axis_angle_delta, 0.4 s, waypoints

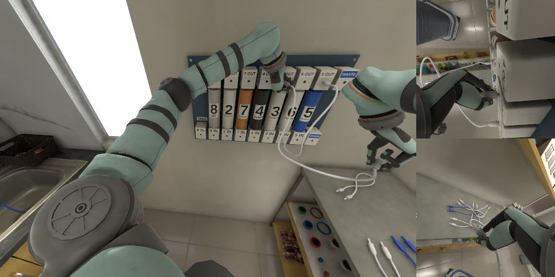R 540 -115 1231, 4 -1 -100, -13 -99 1, 2, tips 13 30 104, 13 50 106, 6 38 53. L 669 172 1354, 91 -34 -22, 29 17 94, 0, tips 9 -33 104, 22 -47 107, 3 -42 104. Base. Head 40 36. Camera 78 56 1509, 60 52 -61, 64 -77 -2

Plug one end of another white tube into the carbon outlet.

right position: -0.4 3.0 -4.3; rotation: 0.26 -0.38 -0.89 0.7; gripper: 0.0; thumb: 0.3 2.5 -1.1; index: 0.6 -2.7 -1.4; middle: 0.0 0.0 0.0
left position: -0.2 0.2 0.1; rotation: 0.55 -0.81 -0.19 0.2; gripper: 0.5; thumb: -0.1 0.2 -0.1; index: -0.1 -0.4 -0.1; middle: 0.0 -0.4 0.0
base: 0.0 0.0 0.0
head: 0.0 0.2
